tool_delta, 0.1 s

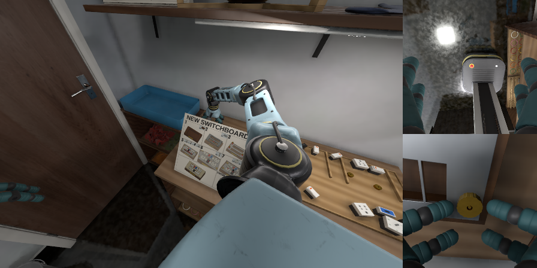R 74 584 659, 3 100 8, -94 0 33, 30, tips 18 -23 109, 19 24 109, -19 20 108, -19 -20 108. L -465 355 76, 0 100 0, 58 0 81, 112, tips 19 66 131, 19 -66 131, -19 -66 131, -19 66 131. Base. Head -54 46. Camera 626, 0 72 70, 100 0 0

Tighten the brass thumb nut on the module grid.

R503511499494500428501t500499500i500500500m500502501r500497501 L500500500 E501500
